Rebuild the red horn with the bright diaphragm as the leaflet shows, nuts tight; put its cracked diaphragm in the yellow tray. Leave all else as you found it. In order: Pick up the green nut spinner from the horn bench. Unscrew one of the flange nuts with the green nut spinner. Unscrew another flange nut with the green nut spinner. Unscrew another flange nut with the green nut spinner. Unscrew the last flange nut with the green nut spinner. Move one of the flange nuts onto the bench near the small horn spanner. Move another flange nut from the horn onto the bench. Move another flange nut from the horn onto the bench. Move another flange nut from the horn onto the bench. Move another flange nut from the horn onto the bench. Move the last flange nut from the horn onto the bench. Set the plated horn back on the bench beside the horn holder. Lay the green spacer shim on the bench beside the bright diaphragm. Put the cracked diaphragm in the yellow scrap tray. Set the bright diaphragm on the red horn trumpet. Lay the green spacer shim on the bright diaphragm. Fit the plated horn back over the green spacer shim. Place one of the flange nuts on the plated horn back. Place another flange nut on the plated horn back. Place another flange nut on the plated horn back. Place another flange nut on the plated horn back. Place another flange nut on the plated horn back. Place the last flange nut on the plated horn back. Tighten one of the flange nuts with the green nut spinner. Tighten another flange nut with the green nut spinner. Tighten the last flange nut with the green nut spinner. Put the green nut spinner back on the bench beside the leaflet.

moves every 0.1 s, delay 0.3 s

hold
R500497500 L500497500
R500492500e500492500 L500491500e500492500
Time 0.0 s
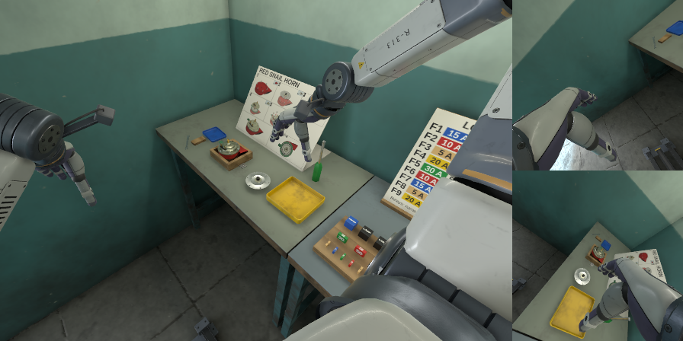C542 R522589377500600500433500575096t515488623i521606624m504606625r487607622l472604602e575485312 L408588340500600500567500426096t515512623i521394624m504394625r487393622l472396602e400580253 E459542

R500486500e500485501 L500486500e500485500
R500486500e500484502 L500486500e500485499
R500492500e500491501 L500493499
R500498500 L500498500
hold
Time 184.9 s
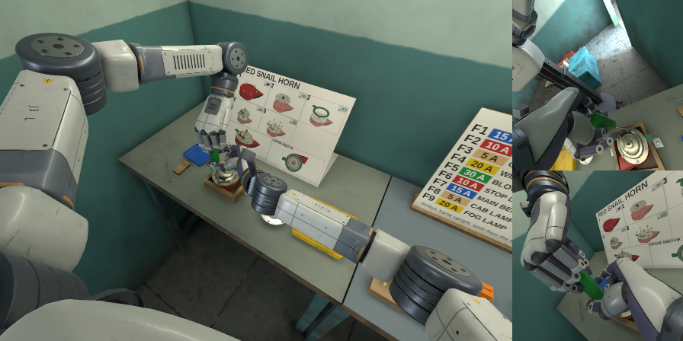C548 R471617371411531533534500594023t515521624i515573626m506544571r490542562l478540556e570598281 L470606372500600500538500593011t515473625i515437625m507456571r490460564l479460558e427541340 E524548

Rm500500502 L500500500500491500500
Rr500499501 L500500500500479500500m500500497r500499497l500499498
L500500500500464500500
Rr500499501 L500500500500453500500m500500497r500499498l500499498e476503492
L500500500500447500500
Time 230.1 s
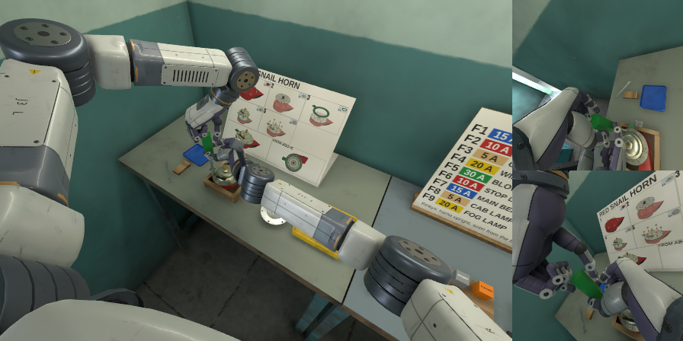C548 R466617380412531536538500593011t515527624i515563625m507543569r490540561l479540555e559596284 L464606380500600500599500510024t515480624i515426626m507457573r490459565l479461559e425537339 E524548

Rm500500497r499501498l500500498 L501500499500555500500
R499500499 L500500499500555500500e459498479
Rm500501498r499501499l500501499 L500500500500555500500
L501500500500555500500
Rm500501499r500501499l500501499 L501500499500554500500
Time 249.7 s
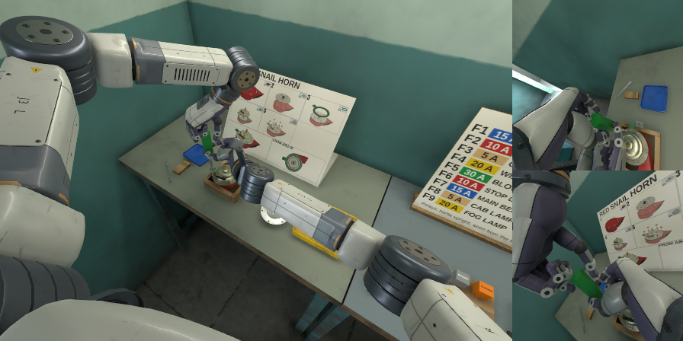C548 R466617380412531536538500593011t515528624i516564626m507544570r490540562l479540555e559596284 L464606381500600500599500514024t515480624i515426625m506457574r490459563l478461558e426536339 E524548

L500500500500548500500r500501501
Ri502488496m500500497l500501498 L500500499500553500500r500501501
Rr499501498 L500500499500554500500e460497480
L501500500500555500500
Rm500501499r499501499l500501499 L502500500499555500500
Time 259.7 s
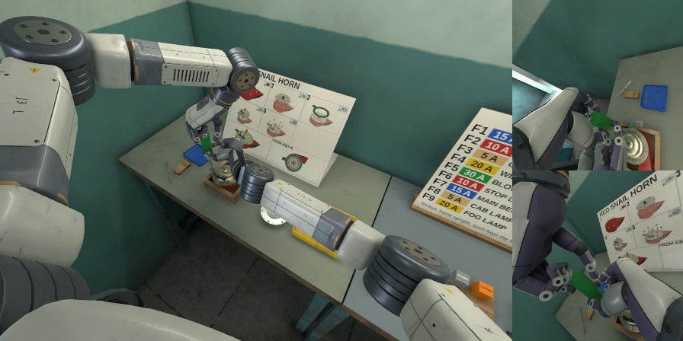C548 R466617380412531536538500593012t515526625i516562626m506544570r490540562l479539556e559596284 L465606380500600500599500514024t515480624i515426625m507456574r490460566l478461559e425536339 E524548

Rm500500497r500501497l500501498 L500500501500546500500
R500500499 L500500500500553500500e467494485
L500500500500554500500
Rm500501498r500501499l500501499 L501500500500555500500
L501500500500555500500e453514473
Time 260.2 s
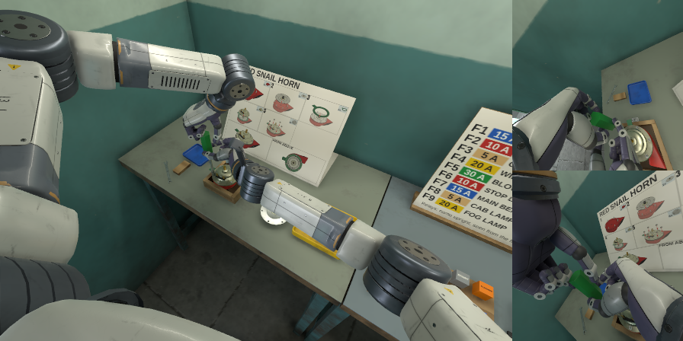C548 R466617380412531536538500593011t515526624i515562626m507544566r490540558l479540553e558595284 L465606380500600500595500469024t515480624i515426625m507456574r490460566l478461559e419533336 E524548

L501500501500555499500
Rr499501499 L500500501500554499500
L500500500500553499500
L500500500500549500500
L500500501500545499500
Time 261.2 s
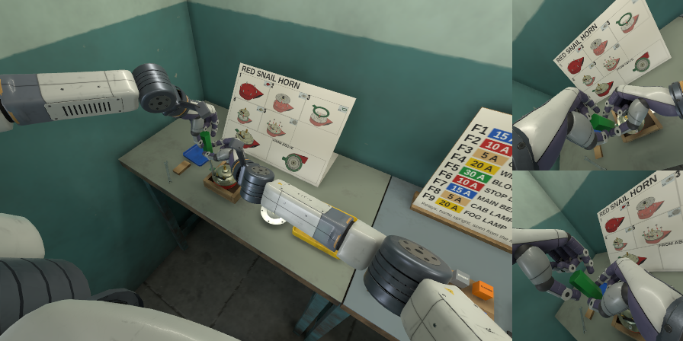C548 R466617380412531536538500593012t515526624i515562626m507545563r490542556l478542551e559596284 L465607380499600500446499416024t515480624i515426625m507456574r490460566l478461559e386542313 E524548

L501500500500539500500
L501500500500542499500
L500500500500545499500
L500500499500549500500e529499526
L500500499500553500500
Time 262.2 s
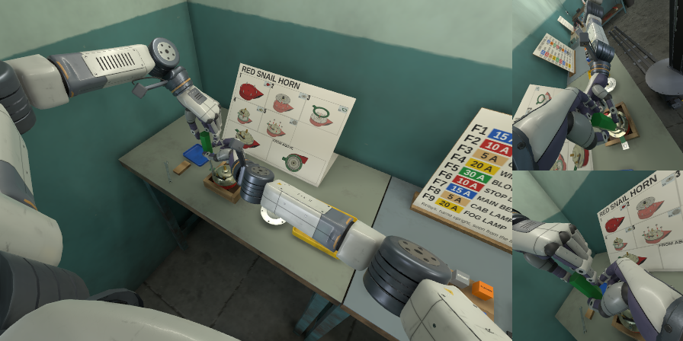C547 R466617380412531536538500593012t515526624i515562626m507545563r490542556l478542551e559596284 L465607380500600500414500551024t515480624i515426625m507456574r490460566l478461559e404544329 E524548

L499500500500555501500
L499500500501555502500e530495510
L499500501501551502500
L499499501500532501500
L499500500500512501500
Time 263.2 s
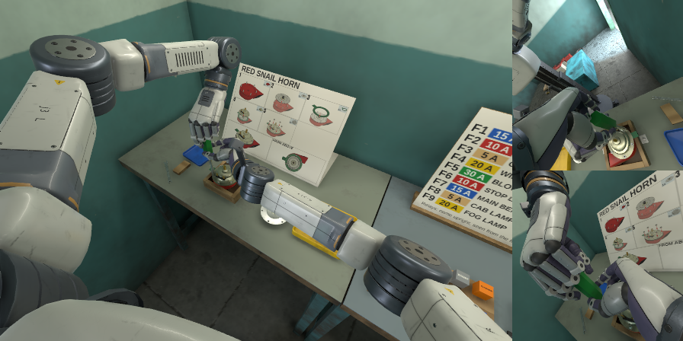C548 R466617380412531536538500593012t515526624i515562626m507545563r490542556l478542551e559595284 L465606380500600500541500591024t515480624i515426625m507456574r490460566l478461559e430542341 E524548

Rt500499500i500501500r500499500
Rt500498500i500502500r500499500 Lt500495500i500505500
Rt500496500i500504500 Lt500496500i500505500
Rt500492500i500511500m500500502r500499502l500499501 Lt500496500i500505500
Rt500495500m500497504r500499504l501497503 Lt500496500i500505500
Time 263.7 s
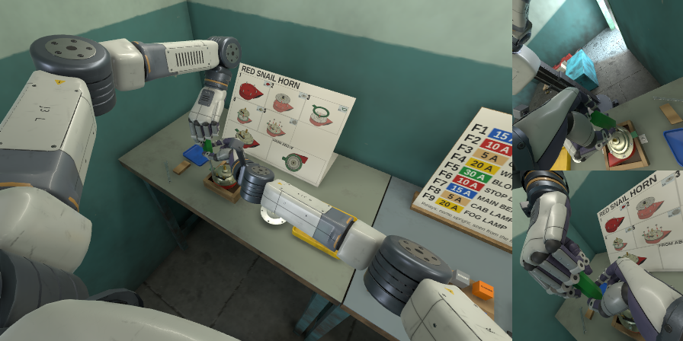C548 R466617380412531536538500593013t515525625i515563626m507545563r490543556l478542551e559595284 L465606380500600500541500591019t515477624i516430626m507456574r490460566l478461559e430542341 E524548

Rt500499500i500506500m500498508l501498505 Lt499500500i500501500
Ri500500499m500499507r500499506l501499503 Lt500495499i500505499r500500499
Rm500501506l500500502 Lt501490497i501510497m500500497r500500497l501499498
Rt500501500r500500504l500500502 Lt502487496i502513496
Rm500501502r500500502 Lt501488497m500500497r500500497l501499497
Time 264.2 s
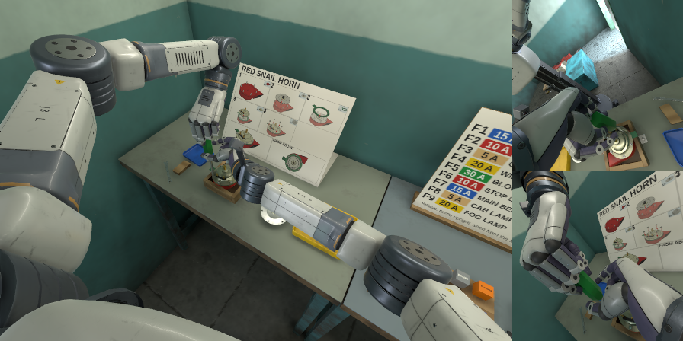C548 R466617380412531536538500593024t515519625i515574626m507542568r490541560l479539554e559595284 L465606380500600500541500591013t515473625i515434626m507456574r490460566l478461559e430542341 E524548

Rr500500502l501500502 Lt501487497i502513496m500500497r500500497
Lm500500497l500500498
Rl500500502 Lm500500497r500500497l500500498
L500500500500494500500
Rl500500501 L500500500500485500500m500500497r500499497l500499498e497500499
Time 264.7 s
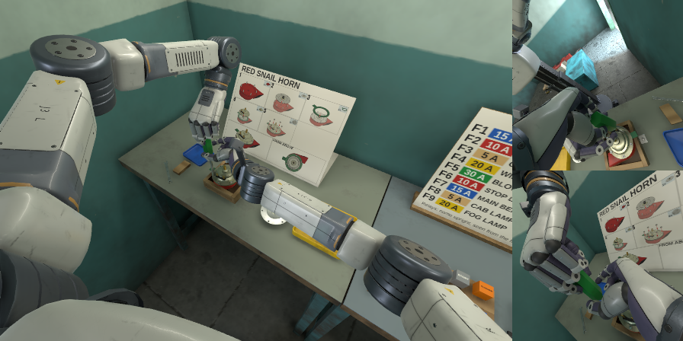C548 R466617380412531536538500593022t515521625i515573625m507544574r490540565l478539558e559595284 L465606380500600500541500591011t515472624i516436625m507456570r490460562l479460556e430542341 E524548

L500500501500470500500
L501500501500456500500m500500497r500499498l500499498e485503496
L500501501500448500500
L500500501501446499500m500499498r500499498l500499498
L499500501501445499500e458500484
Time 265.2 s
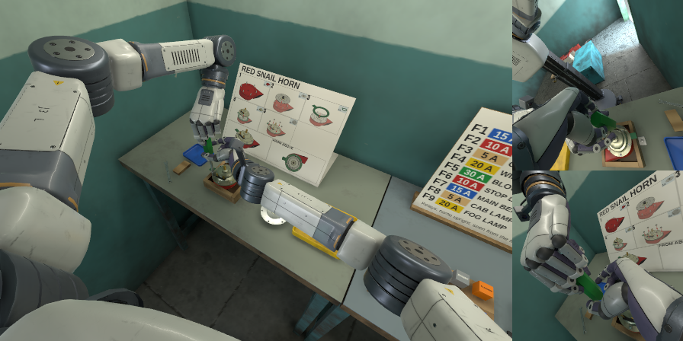C548 R466617380412531536538500593022t515521625i515573625m507544574r490540566l478539559e559596284 L465606380500600500520500598011t515472624i516436625m507456566r490459558l478459553e429543341 E524548

L500500501500445499500
L500500501500445500500
L500501500500445500500e452499469
L499500500501444499500
L499500499501445499500
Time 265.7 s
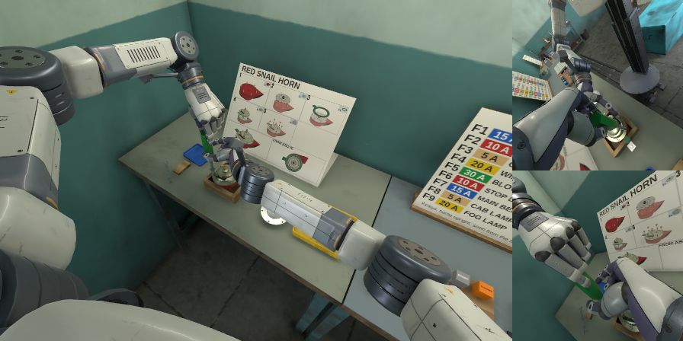C548 R466617380412531536538500593022t515521625i515573625m507544574r490540566l478539559e559596284 L465606381499600500432500573011t515472624i516436625m507455563r490458556l478458551e412544334 E524548

L499500499501449499500e467497470
L500501499501454499500
L500501499501458500500
L500501499500461500500
L500501499500463500500
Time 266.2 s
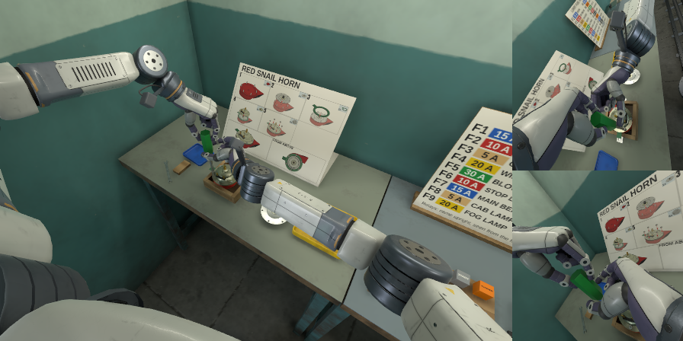C547 R466617380412531536537500593022t515521625i515573625m507544574r490540566l478539559e559595284 L465606381499600499401499485011t515472624i516436625m507455563r490458556l478458551e391543319 E524548

L500501500500463500500t503486497r499499500e496503496
L499501500500461500500e499507500
L499500500500459500500
L500500500500455500500
L500501500500450500500
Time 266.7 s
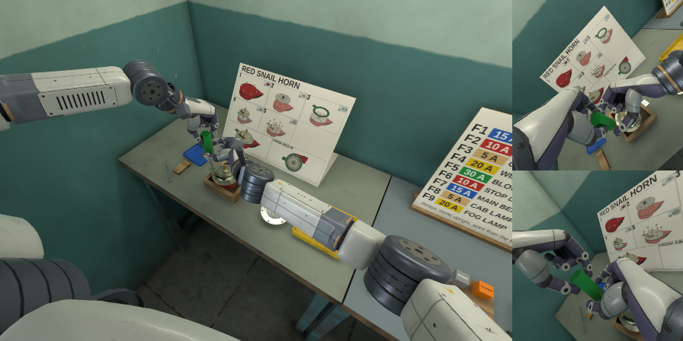C547 R466617380412531536538500593022t515521625i515573625m507544574r490540566l478539559e559596284 L465606381500600500433499425011t515472624i516436625m507455563r490458556l478458551e385543312 E524548

L501501500501446500500
L501500500500445501500
L501500500500444501500e542492534
L501501500499444501500
L501500499499444501500e547496529
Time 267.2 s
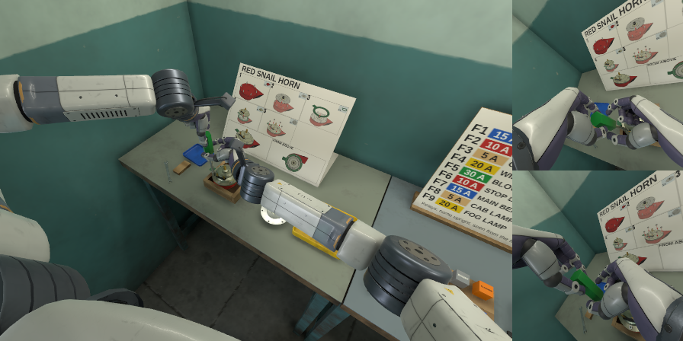C547 R466617380412531536538500593022t515521625i515573625m507544574r490540566l478539559e559596284 L464606380501600500509500400011t516472625i516436625m507455563r489457556l478458551e392543319 E524548

L501500499499444501500
L501501499499445501500e543494520
L502501499499444501500e543484516
L501500500499453501500e534482510
L501500500500472500500
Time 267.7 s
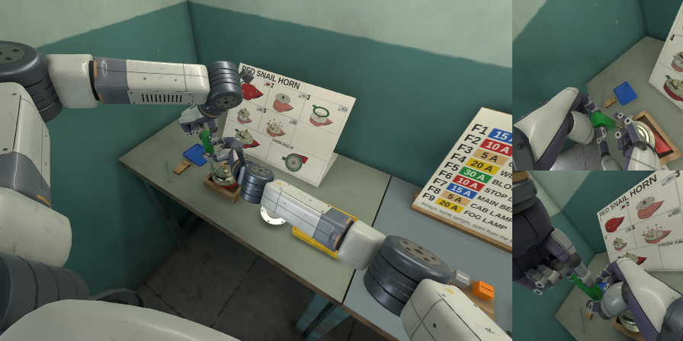C547 R466617380412531536538500593022t515521625i515573625m507544574r490540566l478539559e559596284 L465606380501600501588500452011t516472625i516436625m507455563r489457556l478458551e413542334 E524548

hold
hold
hold
hold
Rt500505500i500497501 Lt501492498i501507498
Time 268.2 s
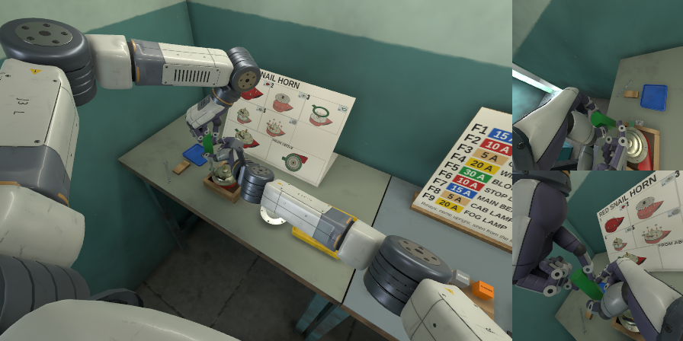C548 R466617380412531536538500593022t515521625i515573625m507544574r490540566l478539559e559595284 L465606380500600500599500514011t516472625i516436625m507455563r489457556l478458551e425536339 E524548

R500500500 Lt500499500i500501500
R499500499t500505500i500496500 Lt500502500i500498500
Rt500505500i500494500 Lt500504500i500497500
Rt500505500i500494500 Lt500508500i500493500m500500502r500501501l500501501
Rt500505500i500495500 Li500492500m500501505r500500503l501502504
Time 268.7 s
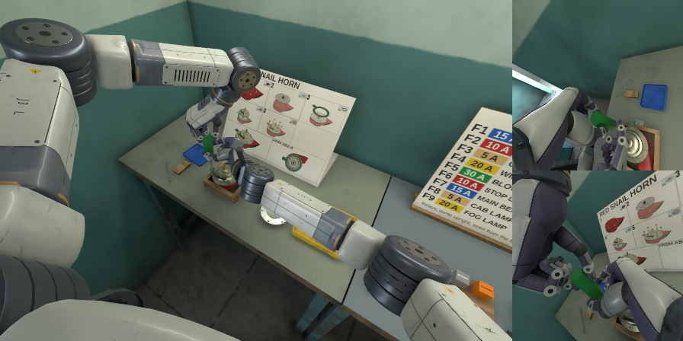C548 R466617380412531536538500593018t515524625i515571626m507544574r490540566l478539559e559595284 L465606380500600500599500514012t516472625i516435625m507455563r489457556l478458551e426537339 E524548

Rt500502499i500497499 Lm499500506r500501504l500501503
Rt500506498i500493498m500500499r500500499l501500499 Lt500501500i500498500m499500506r500502507l501502505
Rt501511496i502488496m500500497r500500497l501500497 Lt499500500m500500505l500500503
Rt501513496i502487496 Lm500501505r500501505l500500503
Rt501513497m500500497r500500497l501500497 Ll501500502
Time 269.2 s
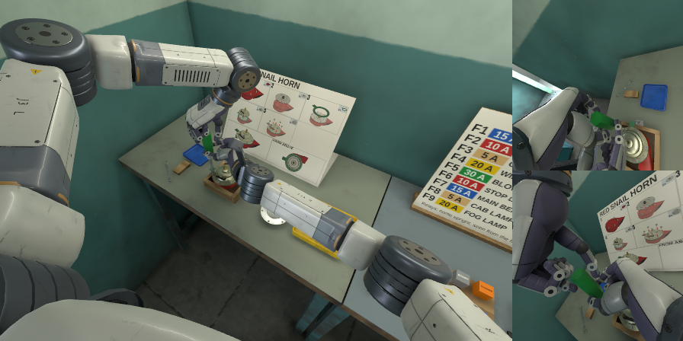C548 R466617380412531536538500593012t515528625i515566626m507544574r490540566l478539559e559596284 L465606380500600500599500514024t516480625i515427625m507456568r490458559l478459554e426537339 E524548

Rm500500497r500500497l501501497
Rm500500497 L500500500500504500500
Rm500500497r500500497l500500498 L500500501500512500500l500500501
Rm500500497r500501497l500500498 L499500501500525500500e489492495
L499500501500540500500l500501501
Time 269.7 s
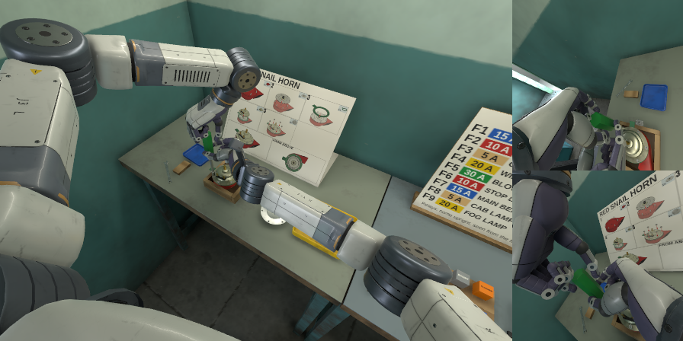C548 R466617380412531536538500593010t515529624i516565625m507544570r490540562l479539555e559596284 L465606380500600500599500514024t515481625i515426625m506457574r490460566l479460558e426537339 E524548

Rm500500497r500501498l500501498 L499499500500552500500
L500500500500555500500e463497483
R500500500m500501498r500501498l500501499 L500500500500557500500
L500500501500557500500e455502474
L500500500500556500500
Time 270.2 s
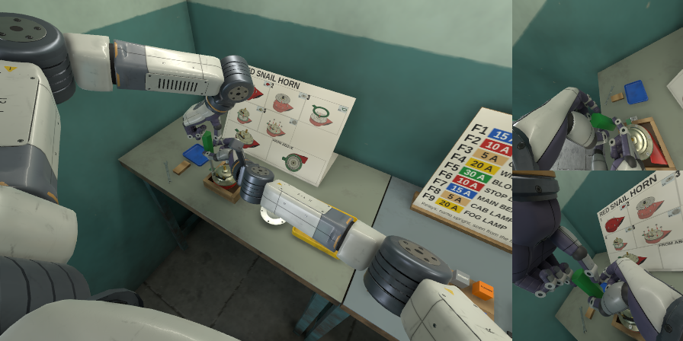C548 R466617380412531536538500593010t515529624i515565625m507544565r490541558l479540552e559596284 L465606380500600500592500461024t515481625i515426625m506457574r490460566l478461559e417534335 E524548

Rm500500499r499501499l500501499 L500500500500556499500e454518467
L500500500500554499500
L499500501500550499500
L499500501500546499500
L500500501500541499500
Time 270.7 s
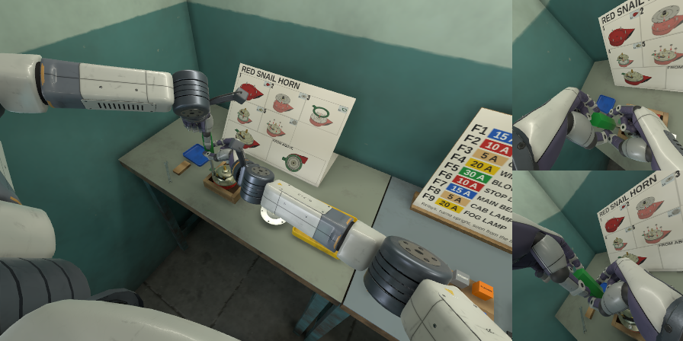C547 R466617380412531536538500593011t515529624i515565625m507545563r490542556l478541551e559596284 L465606380500600499515499401024t515481625i516426625m506457574r490460566l478461559e395537322 E524548

L500500501500539499500
L500500501500537500500
L499500501500536500500
L500500500500538500500
L500500500500539499500e508510511
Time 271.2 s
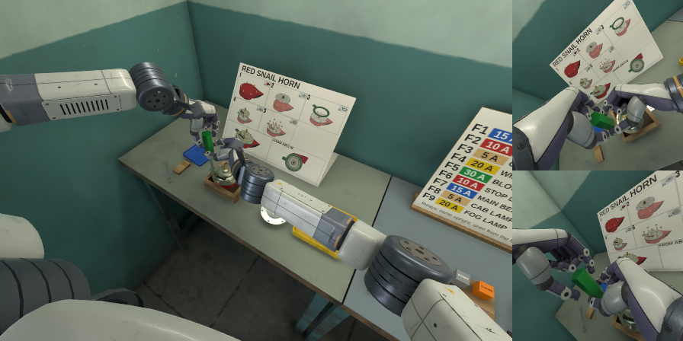C547 R466617380412531536538500593011t515529624i515565625m507545563r490542556l478542551e559595284 L465606380500600499439499420024t515481625i516426625m506457574r490460566l478461559e385543313 E524548

L501500500500543499500
L500501500500548500500
L501500500500553500500
L501500500500556500500
L501500500500557500500
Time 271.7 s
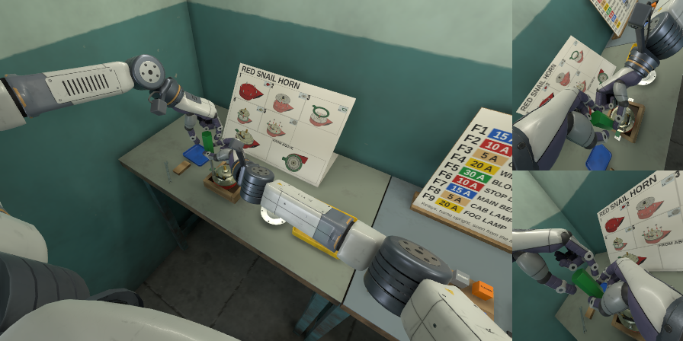C547 R466617380412531536538500593011t515529624i515565625m507545563r490542556l478542551e559596284 L465607380500600500403500476024t515481625i516426625m506457574r490460566l478461559e389546317 E524548

L500500499500558500500
L500500499500545500500e539498522
L500500500500524501500
hold
L498500500
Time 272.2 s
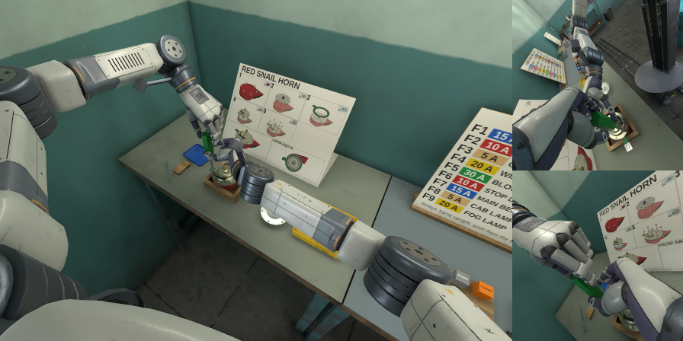C548 R466617380412531536538500593011t515529624i515565625m507545563r490542556l478542551e559596284 L465607380501600500426500567024t515481625i516426625m506457574r490460566l478461559e408549332 E524548

hold
hold
hold
hold
Rt501507499i501494499 Lt500494500i499505500
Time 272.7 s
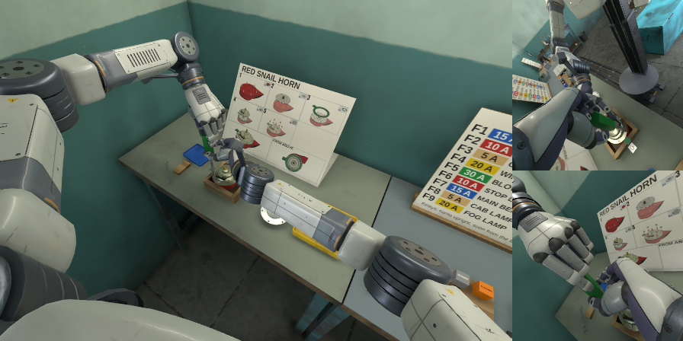C547 R466617380412531536538500593011t515529624i515565625m507545563r490542556l478542551e559596284 L465606380500600500441500581024t515481625i516426625m506457574r490460566l478461559e413548335 E524548

Rt501500500i500499500
Rt500498500i500502500 Lt500494500i500505500
Rt500496500i500504500 Lt500494500i500506500
Rt500493500i500507500m500499503r500499502l500499501 Lt500494500i500506500
Rm500499506r500498506l501498505 Lt500494500i500506500
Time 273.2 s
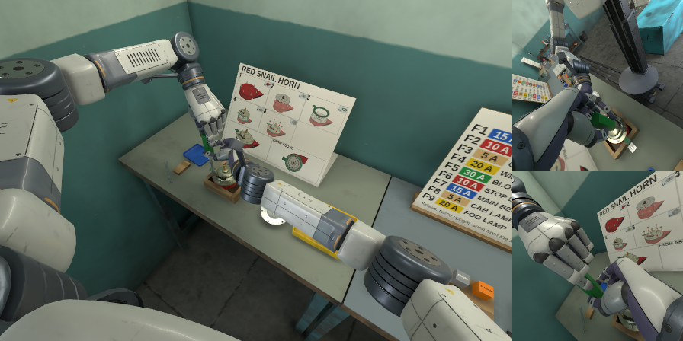C548 R466617380412531536538500593012t515528625i515566626m507545563r490542556l478542551e559596284 L465606380500600500441500581017t515476625i515430626m506457574r490460566l478461559e413548335 E524548

Rt500496500m499500507r500499505l500499504 Lt500497499i500504499
Rt500499500m499500506l501498504 Lt501492497i502509497m500500498r500500499l501499499
Rm500500505r500500502l501499504 Lt501488496i502513496m500500497r500500497l501499497
Rm500500502r500500502l501499504 Lt501486496i502513496m500500497
Rm500500502r500500502 Lm500500497r500500497l501500497
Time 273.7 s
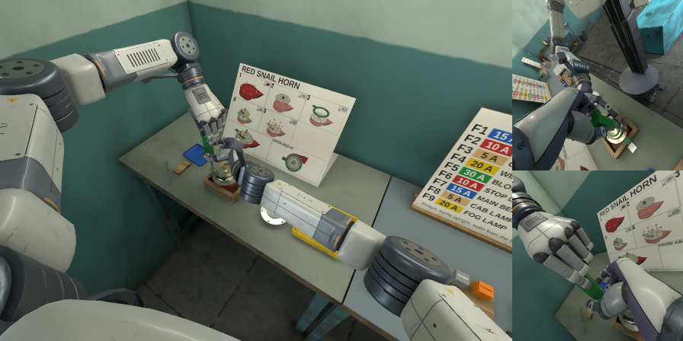C547 R466617380412531536538500593023t515521625i515573626m506544569r490541561l478540555e559596284 L465606380500600500441500581012t515472625i515434626m506457574r490460566l478461559e413548335 E524548

Rm500500502r500500502 Lm500500497r500500497
Rr500500502l500500501 Lm500500497l500500498
Rr500500502 Lm500500497r500500497l500500498
R502500499 L500500500500495500500
R506500497 L500500500500486500500t502486496m500500497r500499497l500499498
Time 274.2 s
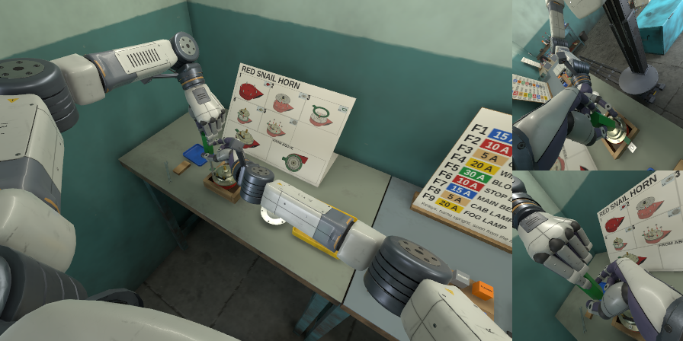C548 R466617380412531536538500593023t515521625i515573626m506543574r490541564l479539559e559596284 L465606380500600500441500581010t515471624i515435625m506456569r490460561l479460555e413548335 E524548

R512500495 L499500500500472500500
R518500493 L499500500500458500500m500500497r500499498l500499498
R522500491 L499500500500449500500
R523500491e526501494 L500500500500445500500e458496468
R520500492e522500495 L500500500501446499500m500499499r500499499l500499499
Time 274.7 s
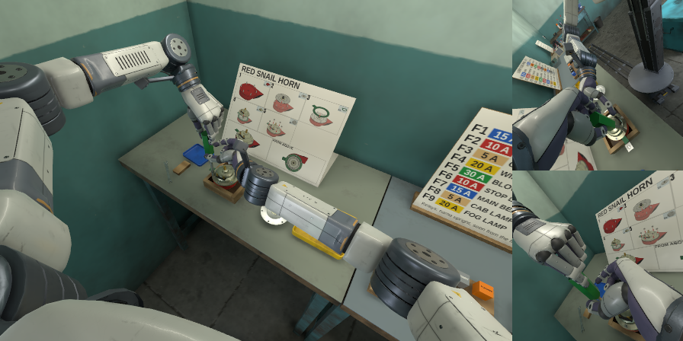C548 R470617379412531536538500593023t515521625i515573626m506544574r490541566l479539560e562596283 L465607380499600500421500562010t515471624i515435625m506456565r490459558l478459553e408548332 E524548

R514500495e515500496 L500500500501451499500
R509500497e510501497 L500500500501454499500
R504500498e505500499 L500500500500457500500r500498499
R502500500 L500500500500459500500
L501500500500461500500
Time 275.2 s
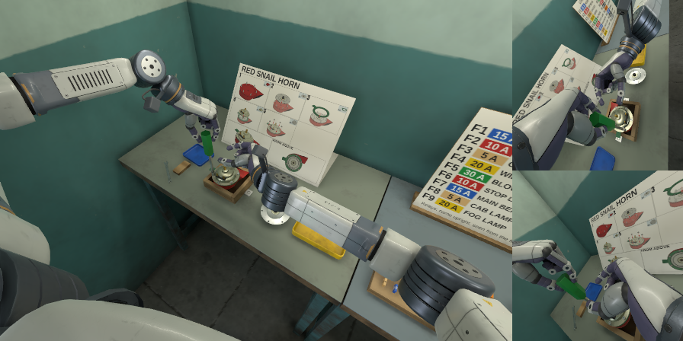C547 R479617375412531536538500593023t515521625i515573626m506544574r490541566l479539560e573597281 L465607381499600500403499475011t515471624i515435625m506455563r490458556l478458551e390547318 E524548

L500500500500461500500
L500500501500460500500
L500500501501458500500
L500500501501454500500
L500500501500450500500
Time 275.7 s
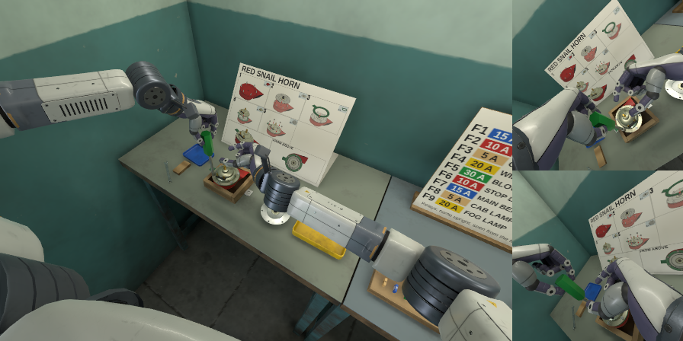C547 R480617375412531536538500593023t515521625i515573626m506544574r490541566l479539560e574597280 L465606380500600499443499418011t515471624i515435625m506455563r490457556l478458551e385546312 E524548

L501500501500447500500
L500500501500446500500e537492532
L500500501500445501500
L500499501499444501500
L500500500499445501500
